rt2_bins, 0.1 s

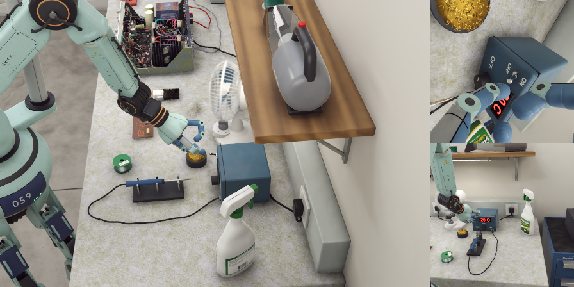R 394 404 105, 61 36 -70, 61 35 71, 10, tips 0 1 146, 16 10 108, -16 10 108. Camera 1141 -389 1138, -48 55 -68, 77 64 -2

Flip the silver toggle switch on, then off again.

0 131 132 131 128 128 128 238 128 128 128 128 128 128 128 128 128
